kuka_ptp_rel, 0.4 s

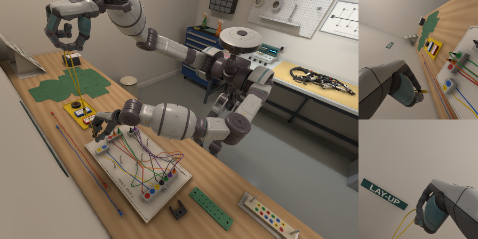R joints 143 30 -71 65 -121 73 -145, 984 -191 561, 42 0 -91, 91 -1 42, 0, tips 23 50 134, 28 64 136, 9 56 78. L joints 120 12 -79 62 90 -43 -54, 986 -174 175, 60 -10 -79, 0 99 -13, 0, tips 21 -43 153, 24 -73 155, 9 -54 92. Torso joints 355. Base. Camera 1136 402 777, -59 -45 -67, -68 73 11

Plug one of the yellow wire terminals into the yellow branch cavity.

R: PTP_REL {A1 0.03, A2 0.04, A3 0.01, A4 0.09, A5 0.00, A6 0.04, A7 0.04}
R: GRIP(0.5)
L: PTP_REL {A1 0.00, A2 -0.01, A3 0.04, A4 -0.04, A5 0.00, A6 -0.02, A7 -0.06}
L: SET_thumb({thumb_x 0.1, thumb_y -4.5, thumb_z -0.3})
L: SET_index({index_x 1.1, index_y 5.5, index_z -0.1})
